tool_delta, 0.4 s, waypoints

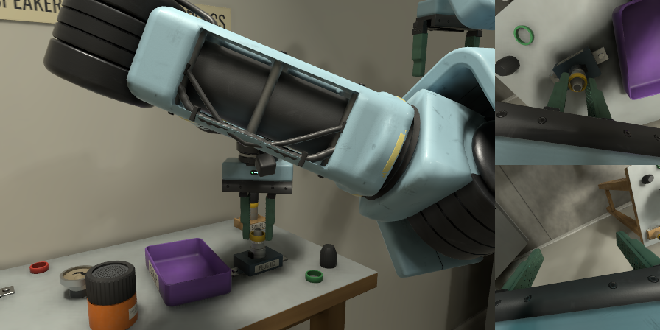R 368 -31 760, 0 100 0, -94 0 -35, 110. L 17 236 627, 0 100 2, -99 0 13, 26. Base. Camera 298, 0 19 98, 100 0 0

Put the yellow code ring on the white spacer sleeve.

R500500500 L502500502500501511474 B500500500
